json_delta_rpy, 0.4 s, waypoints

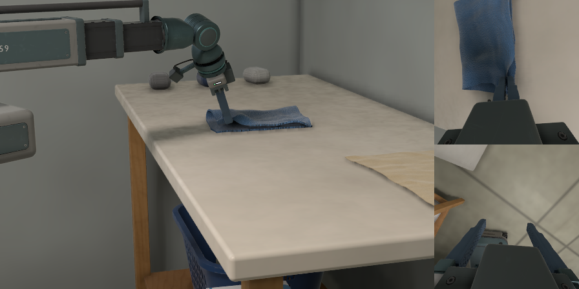R 793 -169 885, 0 0 -100, 0 -100 0, 80. L 140 805 917, -15 48 -87, 77 -49 -40, 3. Camera 1286 -375 1264, -69 69 -24, 71 70 -2

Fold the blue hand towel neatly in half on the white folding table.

{"right": {"position": {"x": 0.0, "y": 0.1, "z": 0.3}, "rotation": {"roll": 0.1, "pitch": -0.1, "yaw": 0.0}}, "left": {"position": {"x": 0.3, "y": -4.4, "z": -4.7}, "rotation": {"roll": -2.0, "pitch": -2.9, "yaw": 0.1}, "grip": 0.35}}
